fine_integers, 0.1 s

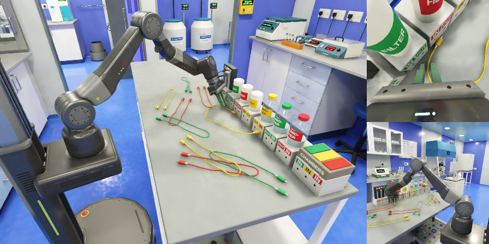R 757 9 28, 26 -39 -88, -83 -56 0, 16. Base. Camera 125 -812 547, 37 77 -53, 90 -44 -2
75715,916,2754,25181,-13338,6261,1558,0,0,0

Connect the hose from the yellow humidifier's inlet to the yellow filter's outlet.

75716,928,1736,25191,-13284,6284,1558,16,-5,0
